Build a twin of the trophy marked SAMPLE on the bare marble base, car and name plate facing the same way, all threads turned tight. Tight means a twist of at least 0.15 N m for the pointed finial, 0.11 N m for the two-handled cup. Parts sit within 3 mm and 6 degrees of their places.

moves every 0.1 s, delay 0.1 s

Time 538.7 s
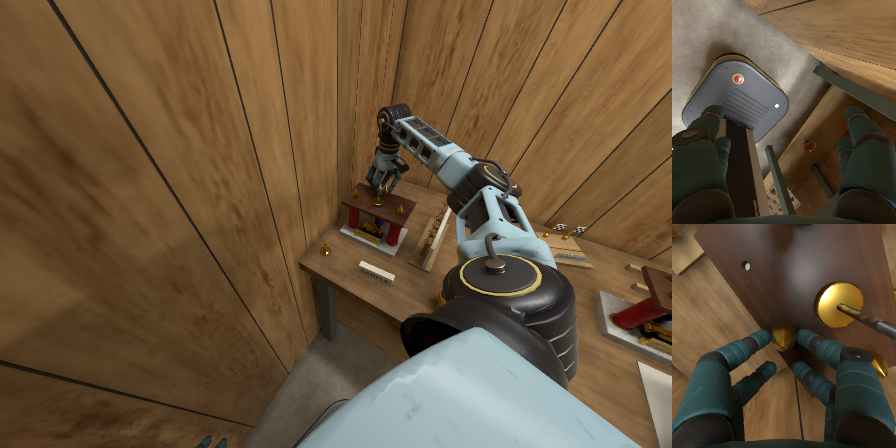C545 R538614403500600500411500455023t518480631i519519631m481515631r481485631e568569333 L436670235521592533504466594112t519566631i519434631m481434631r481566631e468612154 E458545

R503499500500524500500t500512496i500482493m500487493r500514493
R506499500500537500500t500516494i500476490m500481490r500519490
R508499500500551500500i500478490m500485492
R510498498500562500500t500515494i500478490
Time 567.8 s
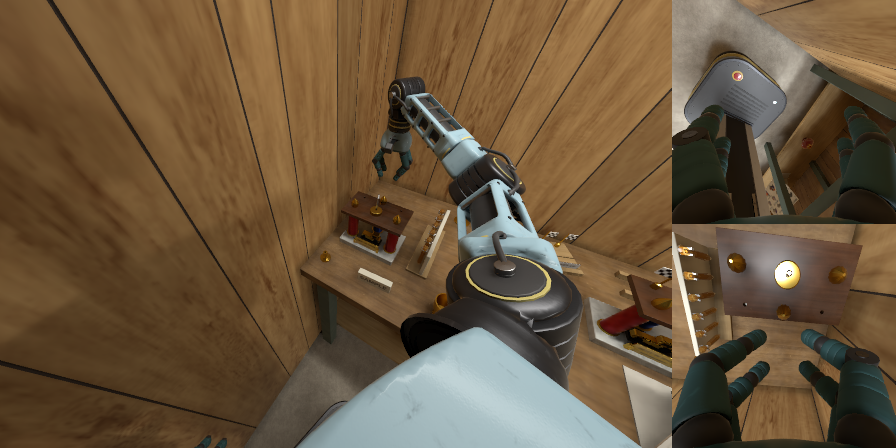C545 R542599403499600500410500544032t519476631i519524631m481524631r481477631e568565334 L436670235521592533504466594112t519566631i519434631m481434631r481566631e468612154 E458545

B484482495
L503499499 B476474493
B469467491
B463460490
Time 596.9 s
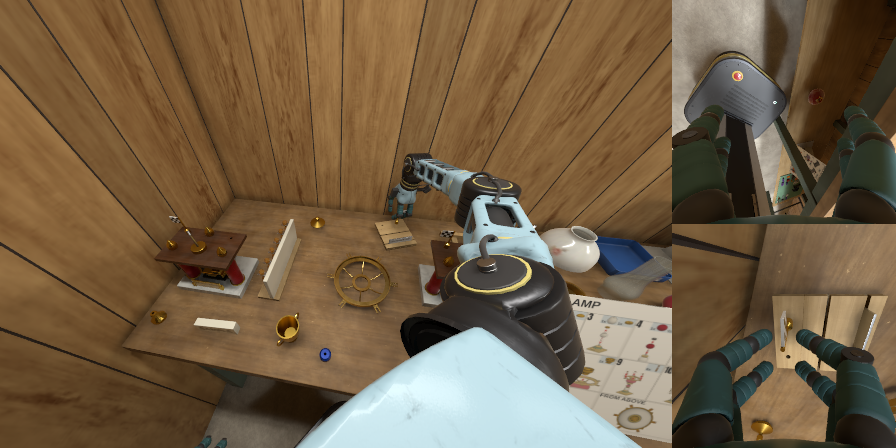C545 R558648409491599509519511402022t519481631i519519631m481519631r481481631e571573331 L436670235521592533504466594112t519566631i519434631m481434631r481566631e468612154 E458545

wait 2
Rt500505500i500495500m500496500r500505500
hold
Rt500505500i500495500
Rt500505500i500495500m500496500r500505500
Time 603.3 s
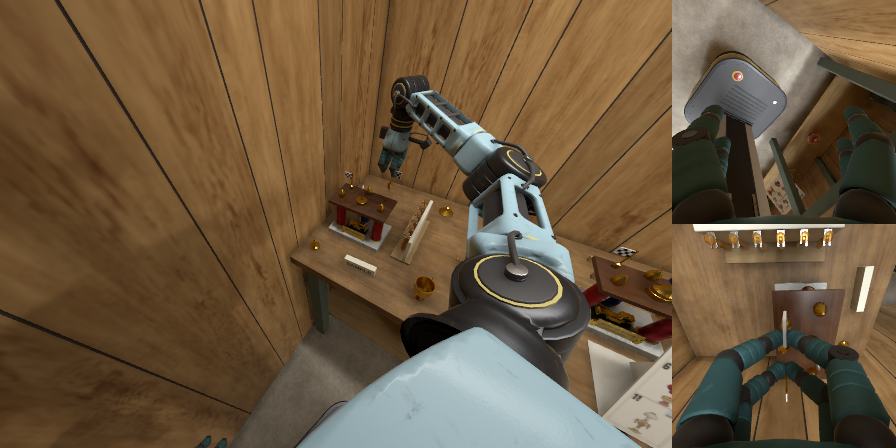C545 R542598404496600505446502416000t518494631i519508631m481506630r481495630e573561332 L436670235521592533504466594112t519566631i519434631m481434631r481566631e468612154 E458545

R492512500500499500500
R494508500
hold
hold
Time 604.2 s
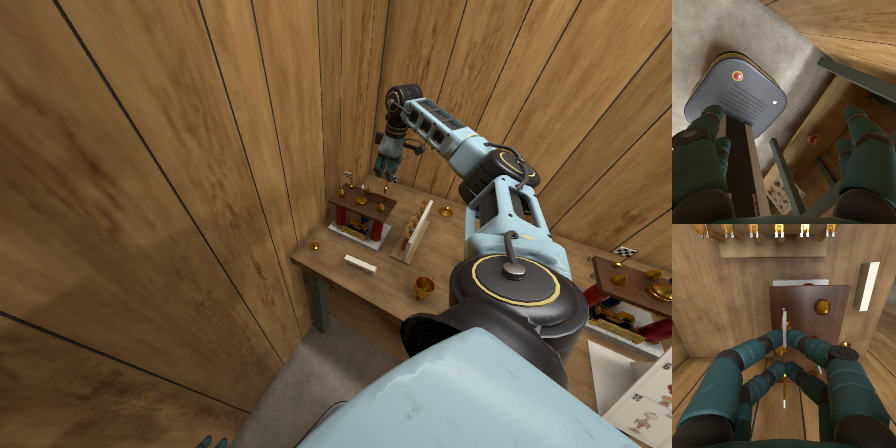C545 R539603404496600505447502415000t518494631i519508631m481506630r481495630e571562332 L436670235521592533504466594112t519566631i519434631m481434631r481566631e468612154 E458545

R505517498502500500500
R504517498
R502512498
hold
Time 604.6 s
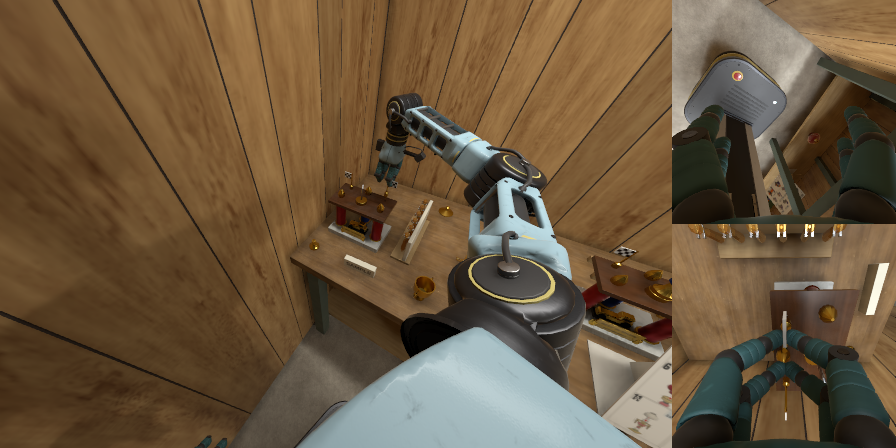C545 R540608404496600506447503415000t518494631i519508631m481506630r481495630e574562331 L436670235521592533504466594112t519566631i519434631m481434631r481566631e468612154 E458545

R500501499
hold
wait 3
R500501499
R500503499
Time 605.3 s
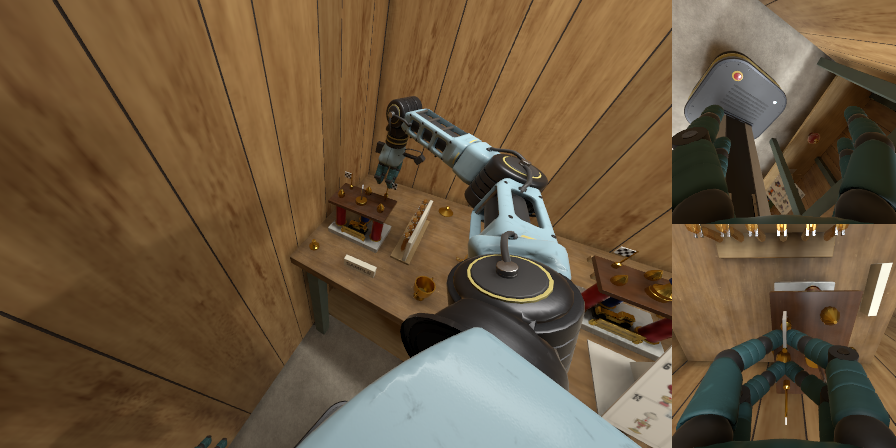C545 R541609404496600507447503415000t518494631i519508631m481506630r481495630e574563331 L436670235521592533504466594112t519566631i519434631m481434631r481566631e468612154 E458545

R500505499
R500506498
R500506498
R500505498
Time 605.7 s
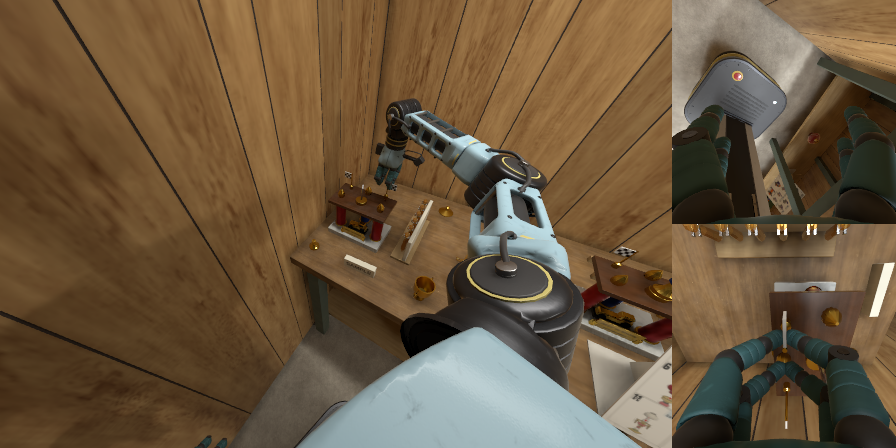C545 R541611404496600506447503415000t518494631i519508631m481506630r481495630e574563331 L436670235521592533504466594112t519566631i519434631m481434631r481566631e468612154 E458545

R500504499
R500503499
hold
hold
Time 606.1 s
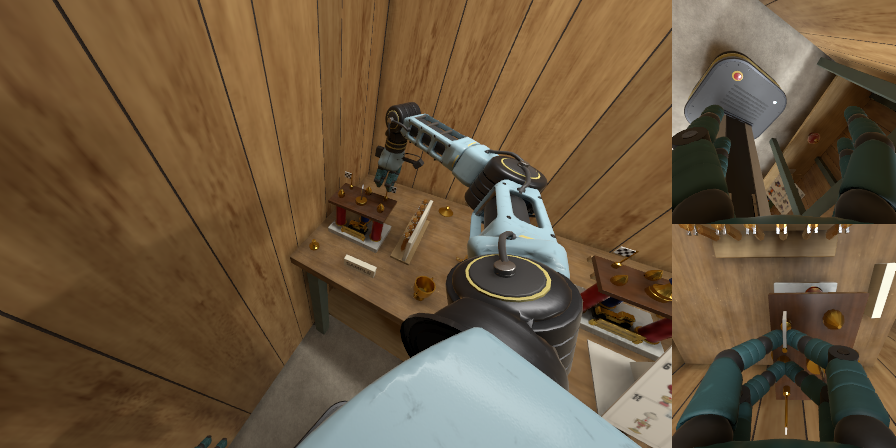C545 R541613404496600507447503415000t518494631i519508631m481506630r481495630e574564331 L436670235521592533504466594112t519566631i519434631m481434631r481566631e468612154 E458545

hold
R500499498
hold
Rt500507497i500487494m500490495r500511494
Rt500502499i500496498m500496498r500504498
Rt500499500i500501500m500501500r500499500
Rt500497500i500503500m500503500r500497500
Rt500495500i500505500m500505500r500495500
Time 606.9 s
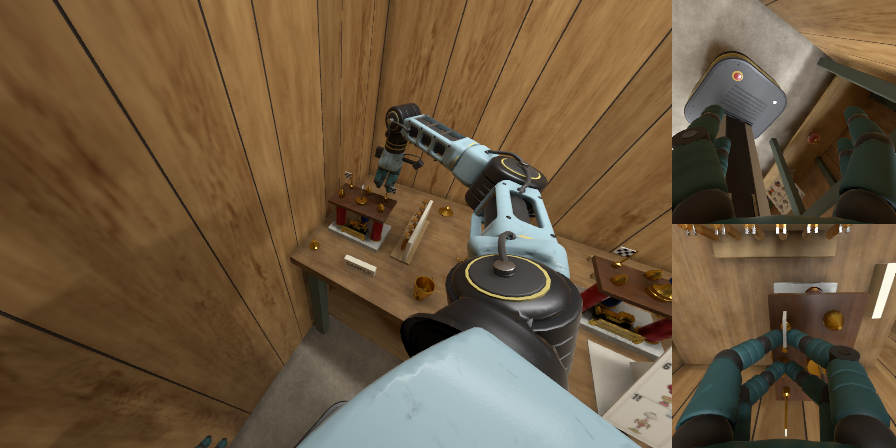C545 R541613404496600507447503415001t518493631i519510631m481508630r481494631e574564331 L436670235521592533504466594112t519566631i519434631m481434631r481566631e468612154 E458545

Rt500490500i500510500m500507500r500490500
Rt500492500i500506500m500507500
hold
hold
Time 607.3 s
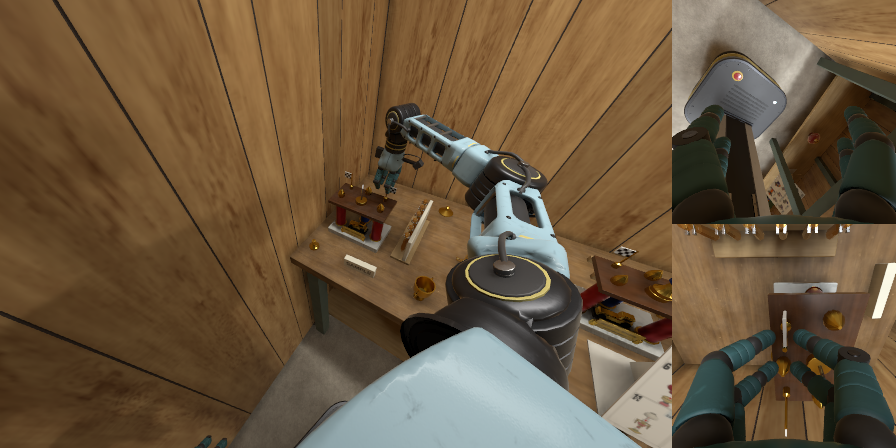C545 R541613404496600507447503415017t518484631i519517631m481515630r481485631e574564331 L436670235521592533504466594112t519566631i519434631m481434631r481566631e468612154 E458545

Rm500501501r500498500
Rm500501501
hold
hold
R500493499t500493500i500507500m500507500r500493500
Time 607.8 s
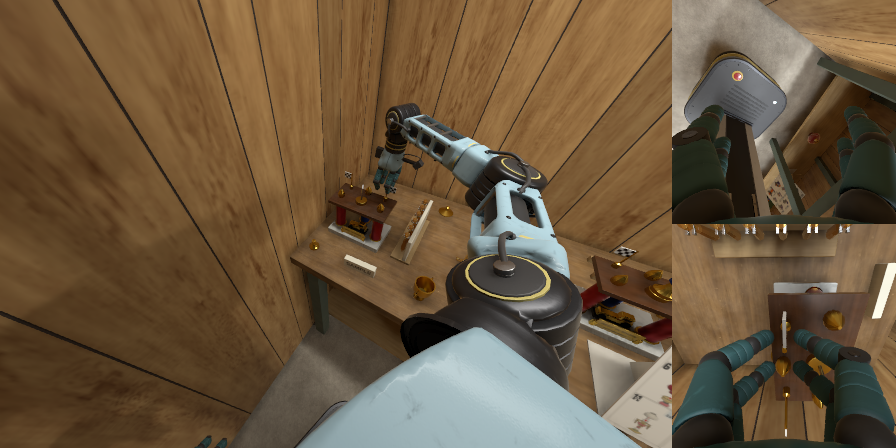C545 R541613404496600507447503415018t518483631i519517631m481517631r481483631e574564331 L436670235521592533504466594112t519566631i519434631m481434631r481566631e468612154 E458545

R499486498
R493474496
R485467493501500501500
R468472488502500504500
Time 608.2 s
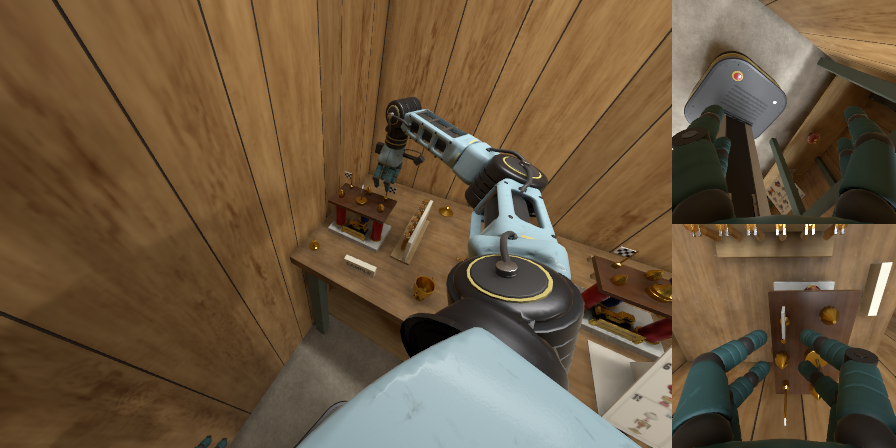C545 R540608404496600507447503415031t518476631i519523631m481523631r481477631e574563331 L436670235521592533504466594112t519566631i519434631m481434631r481566631e468612154 E458545

R453483483503500506500
R443493478503500507500
R439497477503500507500
R437498476503500508500
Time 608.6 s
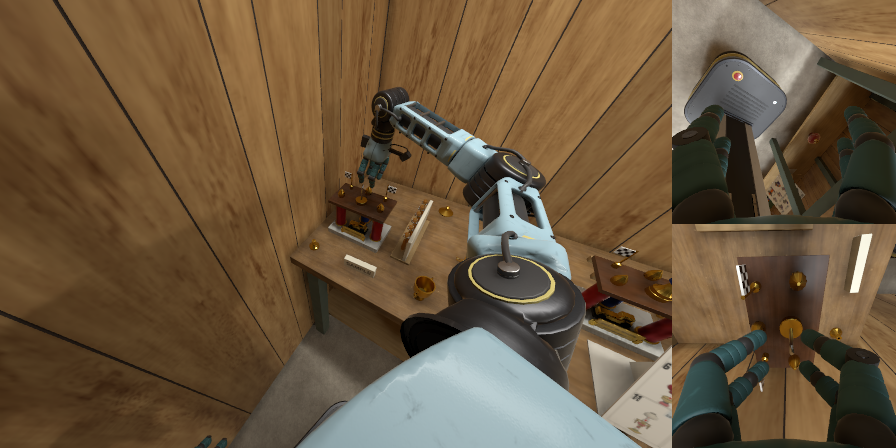C545 R525602399490599510446503416032t518476631i519524631m481524631r481476631e573562331 L436670235521592533504466594112t519566631i519434631m481434631r481566631e468612154 E458545

R437498476503500508500
R437499476503500508500
R437499476503500508500
R437501476503500509500
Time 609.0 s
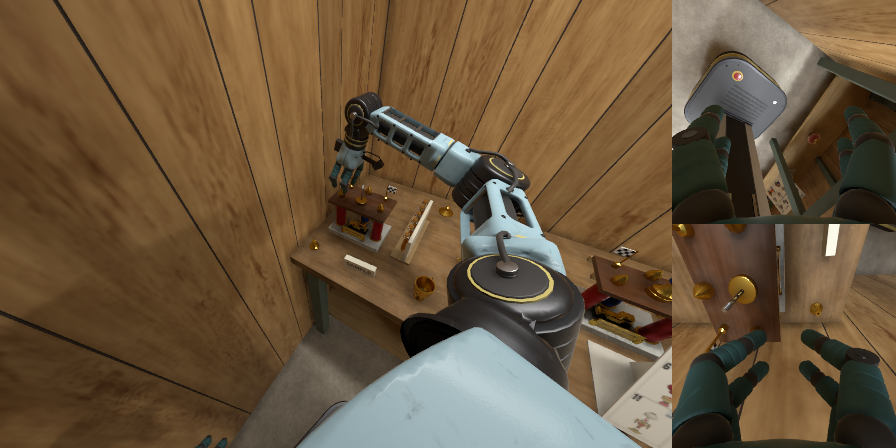C545 R503602391482597514446502416032t518476631i519524631m481524631r481476631e569565333 L436670235520592533504466594112t519566631i519434631m481434631r481566631e468612154 E458545

R439504477504499508500
R447518480503499507500
R458534484502500506500
R474551489501500504500
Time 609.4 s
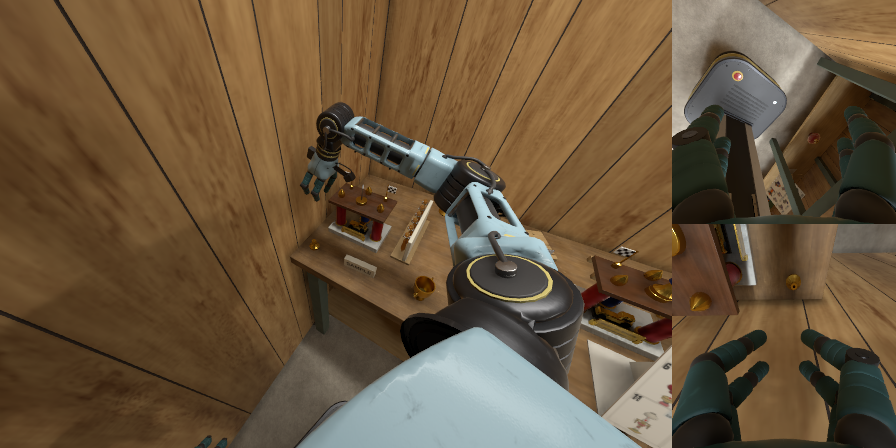C545 R484605385474595517446501416032t518476631i519524631m481524631r481476631e562568336 L436670235521592533504466594112t519566631i519434631m481434631r481566631e468612154 E458545

R488560494e499515497
R497565497
R501565499
R502562499
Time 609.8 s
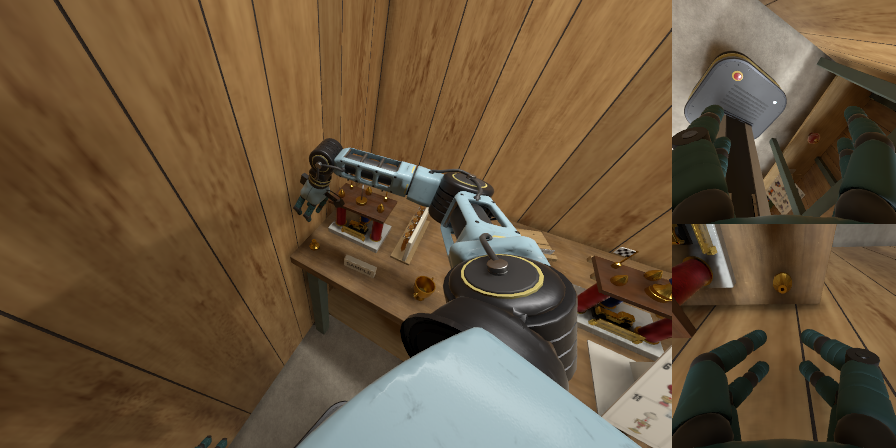C545 R478625383472594518446500416032t518476631i519524631m481524631r481476631e560574335 L436670235521592533504466594112t519566631i519434631m481434631r481566631e468612154 E458545

R502557499
R502544499
R502530499
R502516499
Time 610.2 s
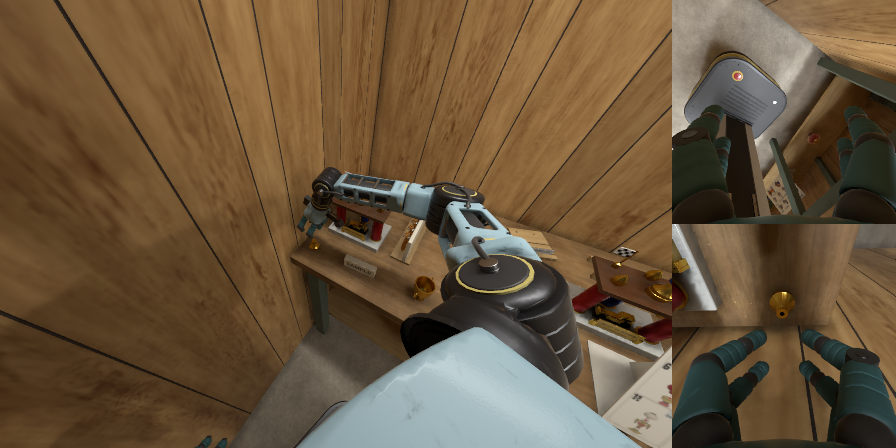C545 R479643383472594518446500416032t518476631i519524631m481524631r481476631e559579334 L436670235521592533504466594112t519566631i519434631m481434631r481566631e468612154 E458545

hold
hold
hold
hold
hold
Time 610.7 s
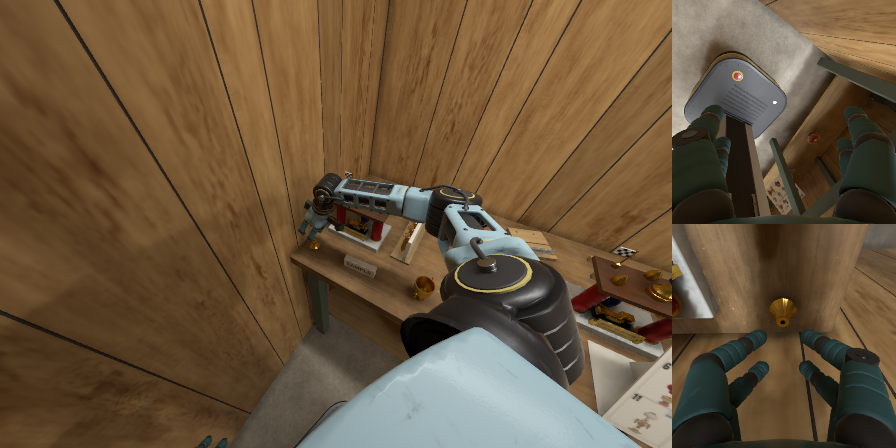C545 R479646383471594518446500416032t518476631i519524631m481524631r481476631e559581333 L436670235521592533504466594112t519566631i519434631m481434631r481566631e468612154 E458545

hold
R500499500
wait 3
R500500499
R499501500
R498503501
R496504501
R496504501
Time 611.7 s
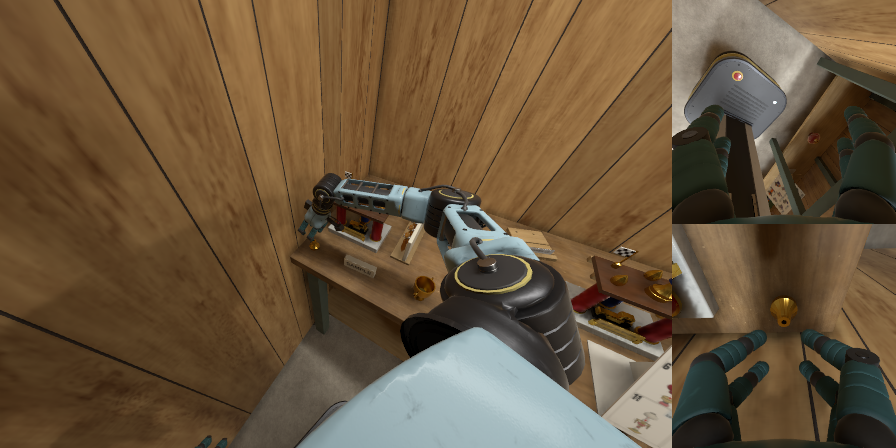C545 R479647383472594518446500416032t518476631i519524631m481524631r481476631e558581333 L436670235521592533504466594112t519566631i519434631m481434631r481566631e468612154 E458545

R496504501501500500500
R497505501
R498506501
R498506500
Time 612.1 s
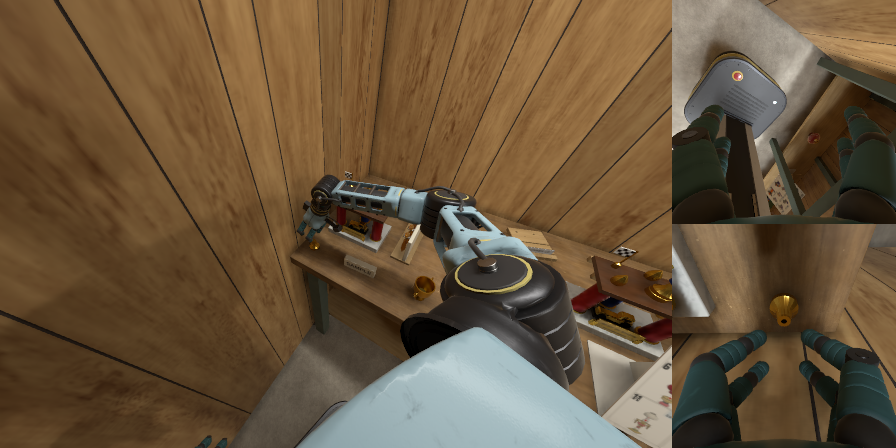C545 R477648384471594519446500416032t518476631i519524631m481524631r481476631e557582333 L436670235521592533504466594112t519566631i519434631m481434631r481566631e468612154 E458545

R499506500
R499506499
R499507499
R499507500
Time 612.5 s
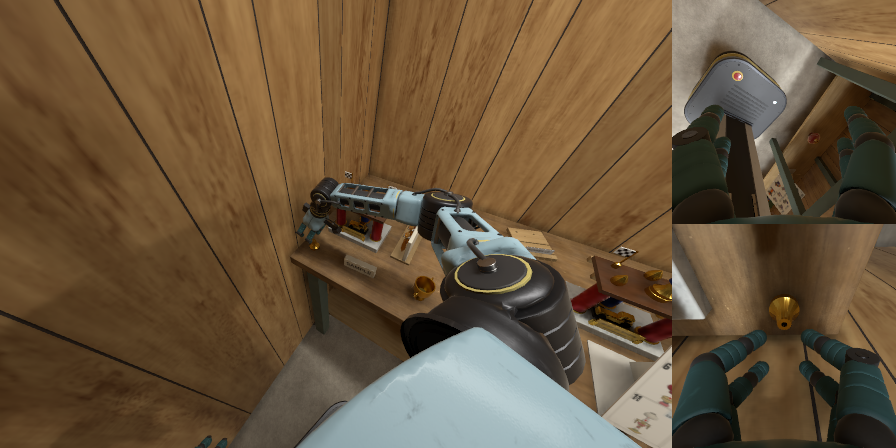C545 R477651385472594519446500416032t518476631i519524631m481524631r481476631e555583333 L436670235521592533504466594112t519566631i519434631m481434631r481566631e468612154 E458545

R500506500
R500506500
R499506499
R499506499
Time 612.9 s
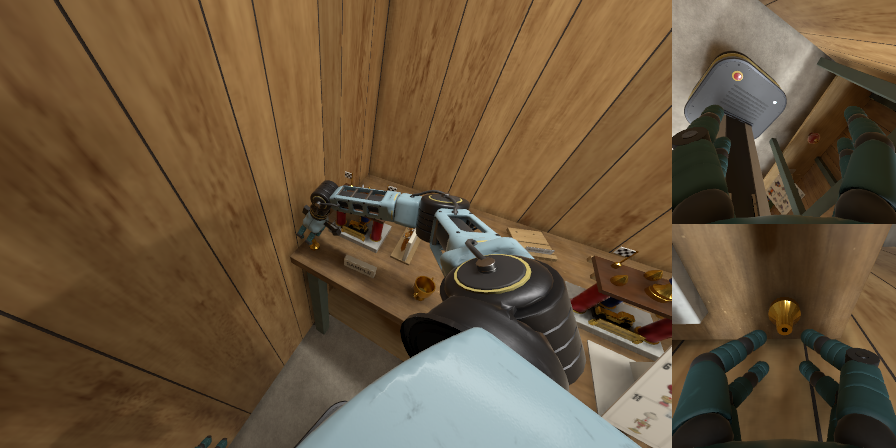C545 R477653385472594519446500416032t518476631i519524631m481524631r481476631e555584333 L436670235521592533504466594112t519566631i519434631m481434631r481566631e468612154 E458545

R500506499
R500507499
R500507499
R500507499
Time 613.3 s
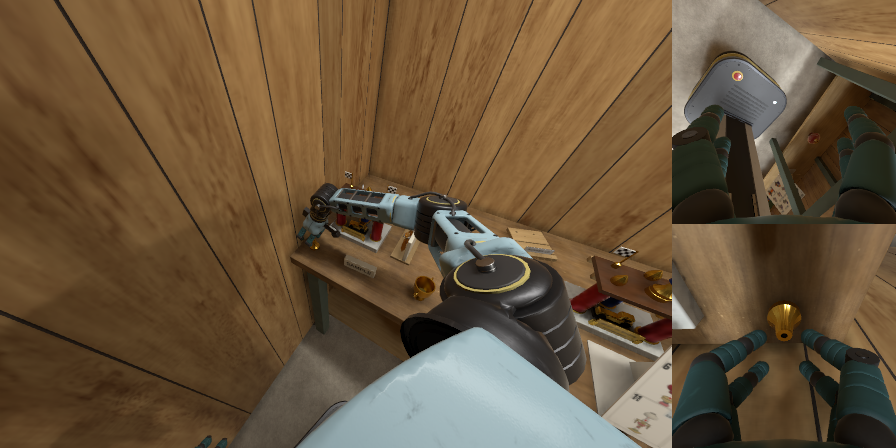C545 R477656385472594519446500416032t518476631i519524631m481524631r481476631e554585333 L436670235521592533504466594112t519566631i519434631m481434631r481566631e468612154 E458545

R500506499
hold
hold
hold
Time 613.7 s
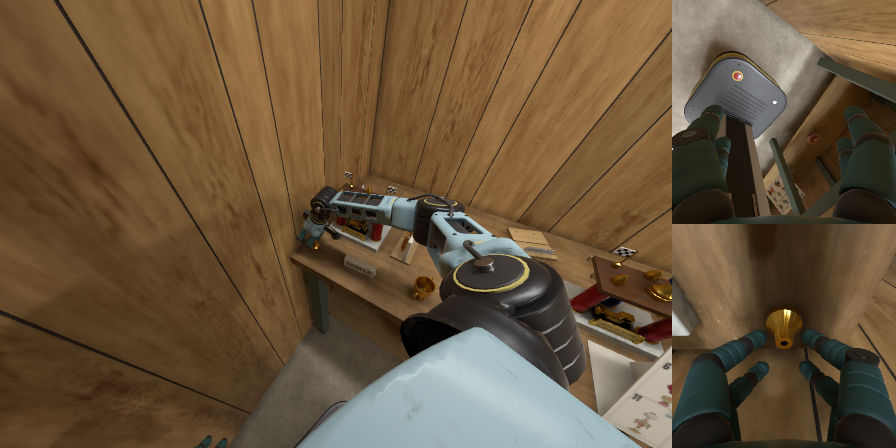C545 R476658385472594519446500416032t518476631i519524631m481524631r481476631e553586333 L436670235521592533504466594112t519566631i519434631m481434631r481566631e468612154 E458545

Rt500501500i500499500m500498500r500501500
Rt500511500i500488500m500488500r500511500
Rm500488500
Rt500511500i500489500m500492500r500511500
Rt500503499i500495498m500494498r500505498
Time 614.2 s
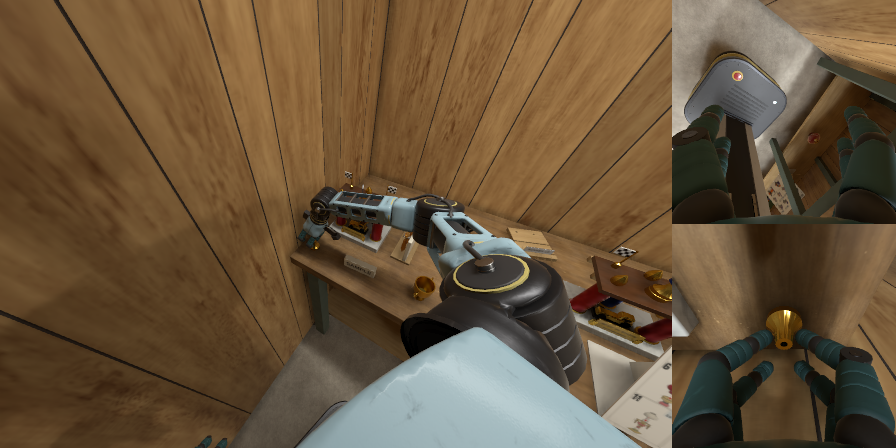C545 R476658385472594519446501416016t518484631i519516631m481516631r481483631e553586333 L436670235521592533504466594112t519566631i519434631m481434631r481566631e468612154 E458545

Rt500506497i500489495m500490495r500508496
Rt500509495i500483492m500486493r500512494
Ri500485493
Rt500510497i500484494m500492497r500508497
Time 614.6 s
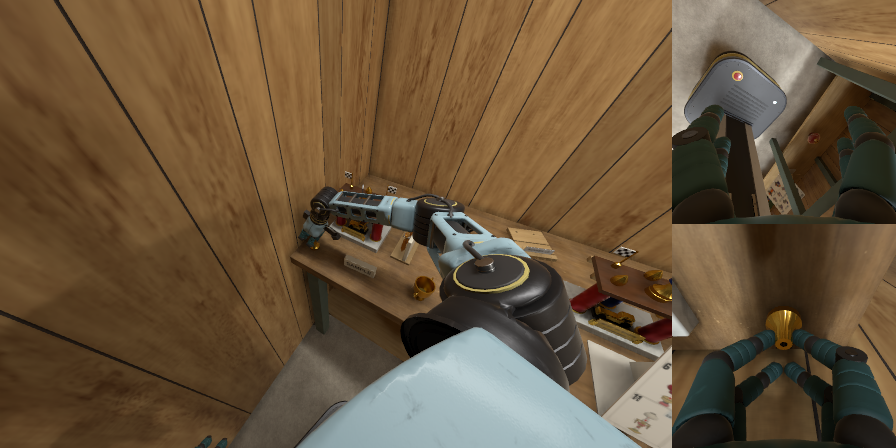C545 R476658385472594519446501416012t518486630i519514631m481506628r481492628e553586333 L436670235521592533504466594112t519566631i519434631m481434631r481566631e468612154 E458545

Ri500484493
hold
hold
R501498499
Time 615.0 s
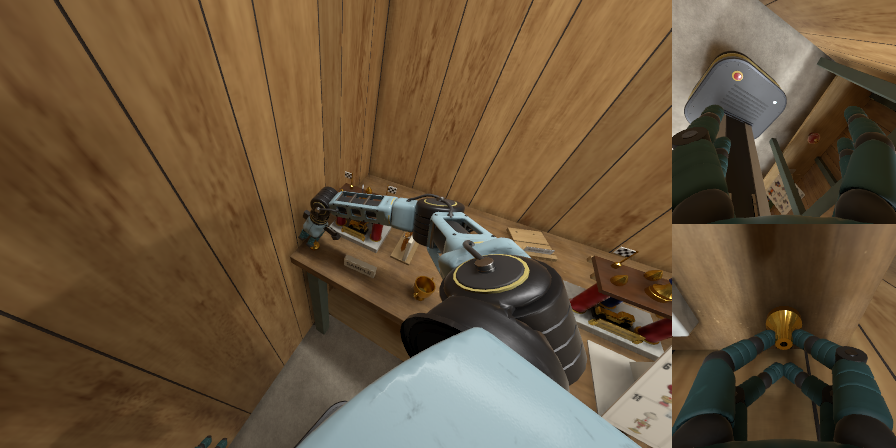C545 R476658385472594519446501416012t518486631i519514631m481505628r481493628e553586333 L436670235521592533504466594112t519566631i519434631m481434631r481566631e468612154 E458545

R501493499
R500486499
R500472499
R500458499t500511495i500483493m500492496r500508496
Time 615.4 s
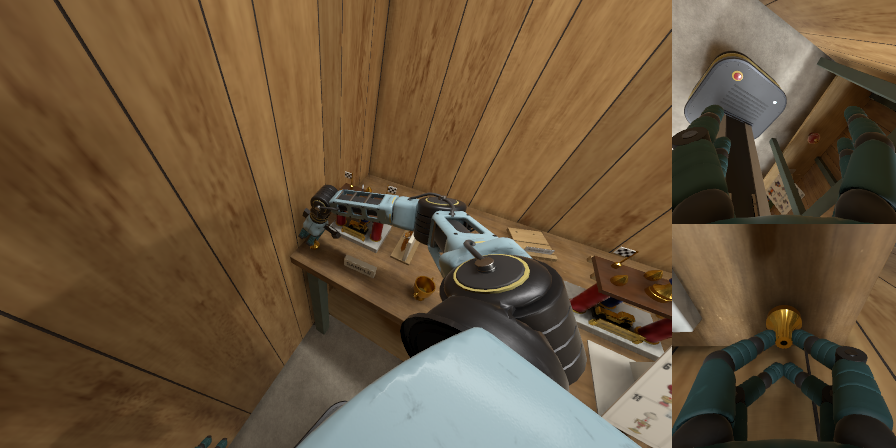C545 R476656385472594519446501416011t518486631i519514631m481505628r481493628e554585333 L436670235521592533504466594112t519566631i519434631m481434631r481566631e468612154 E458545

R500445499
R502439500
R511439503500501500500
R521442507500503500500
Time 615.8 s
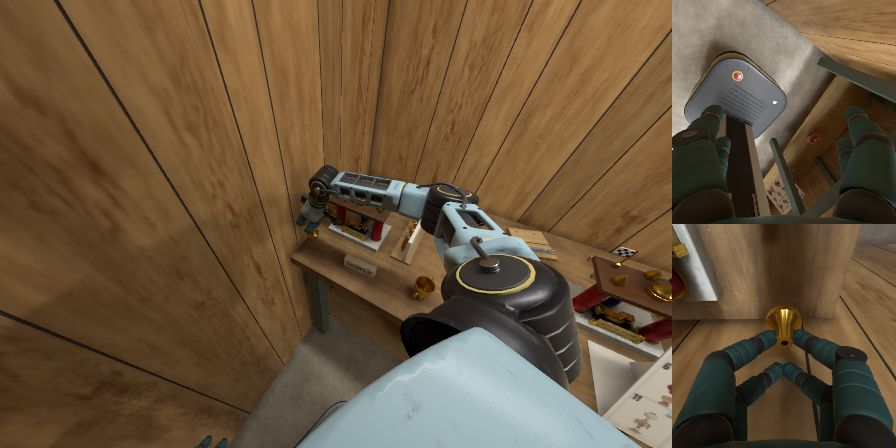C545 R477638385471594519446501416011t518487630i519514631m481505628r481493628e557580334 L436670235521592533504466594112t519566631i519434631m481434631r481566631e468612154 E458545

R532446513500505500500
R538450517499507500500t500509497
R541452521499507500500
R541453523499508500500
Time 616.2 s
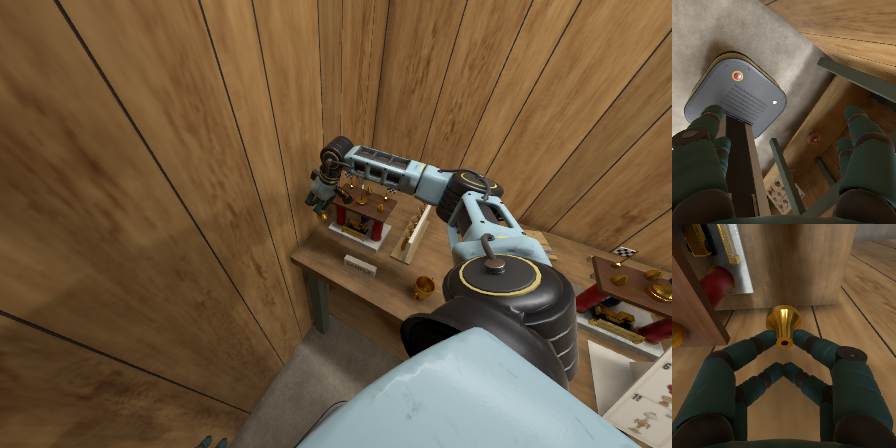C545 R487621390472594521441501419011t518487630i519514631m481505628r481493628e564573334 L436670235521592533504466594112t519566631i519434631m481434631r481566631e468612154 E458545

R541453525500508500500
R541453525500508500500
R540453524500508500500
R540453524500508500500
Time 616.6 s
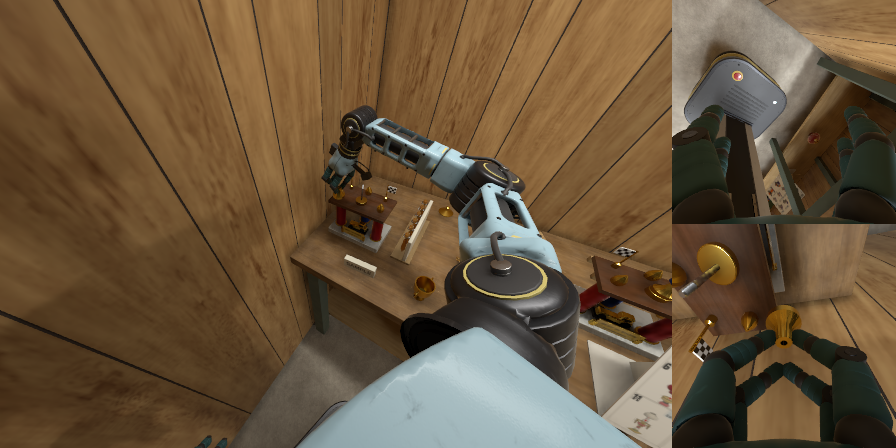C545 R501605398474594523434500425011t518486631i519514631m481505628r481493628e569567333 L436670235521592533504466594112t519566631i519434631m481434631r481566631e468612154 E458545

R538458523500508500500
R534465520500507499500
R524482514501505499500
R514498507501503499500
